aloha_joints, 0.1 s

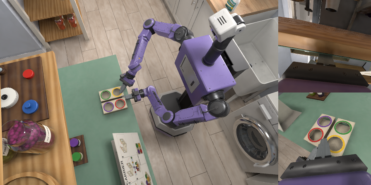R joints 44 57 112 119 22 47 23, 530 -115 869, 62 45 -65, 59 -81 0, 0. L joints 52 -4 65 68 -68 110 -94, 523 -82 801, 100 0 1, 0 100 -1, 2. Torso joints 753. Base. Camera 574 371 2039, -13 -35 -93, -96 29 3
[0.910, -0.070, 1.128, 1.190, -1.190, 1.914, -1.649, 0.02, 0.768, 1.003, 1.947, 2.072, 0.390, 0.822, 0.394, 0.00, 0.753, 0.000, 0.000, 0.000]

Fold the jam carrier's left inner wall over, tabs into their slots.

[0.910, -0.067, 1.128, 1.193, -1.190, 1.915, -1.649, 0.13, 0.770, 1.002, 1.946, 2.071, 0.392, 0.825, 0.392, 0.00, 0.753, 0.000, 0.000, 0.000]
